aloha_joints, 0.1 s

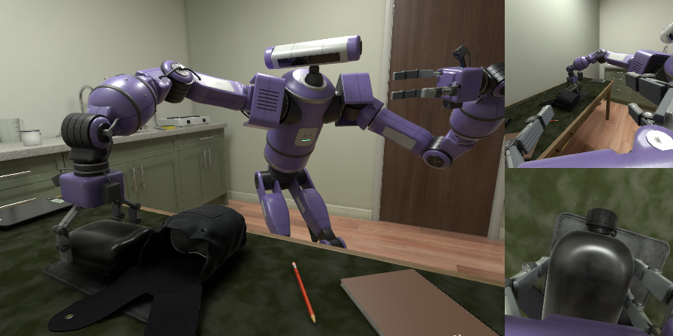R joints -51 120 45 52 -53 68 104, 494 -710 42, -6 -6 -100, -74 67 0, 128. L joints 72 49 5 104 -48 83 -31, 519 59 354, -26 -96 -7, -95 25 18, 128. Torso joints 294. Camera 1130 -546 329, -94 28 -22, 29 96 -3
[1.259, 0.847, 0.089, 1.814, -0.838, 1.445, -0.546, 1.00, -0.887, 2.094, 0.787, 0.907, -0.926, 1.189, 1.822, 1.00, 0.294]

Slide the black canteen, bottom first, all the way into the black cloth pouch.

[1.259, 0.847, 0.089, 1.813, -0.838, 1.445, -0.547, 1.00, -0.867, 2.100, 0.746, 0.910, -0.907, 1.179, 1.818, 1.00, 0.294]
